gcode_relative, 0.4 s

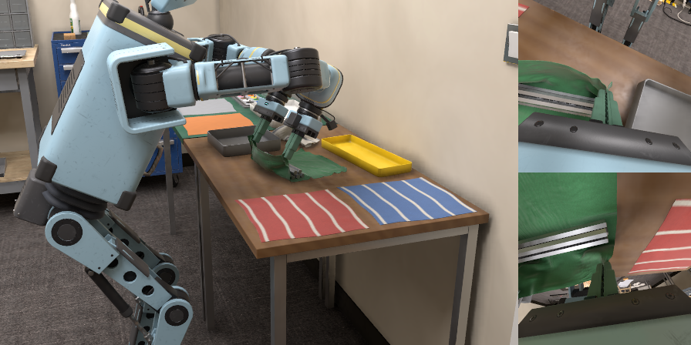R 448 -88 855, -51 -12 -85, 22 -98 0, 2. L 409 88 859, -54 -13 -83, -22 97 -1, 2. Base. Camera -106 -1612 1381, 28 90 -34, 95 -30 -1

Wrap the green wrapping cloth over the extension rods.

T1 G91 G1 X5.2 Y1.7 Z0.9 A-1.0 B3.6 C0.0 S0.2
T2 G91 G1 X5.6 Y1.2 Z1.2 A-0.8 B3.8 C0.0 S0.0
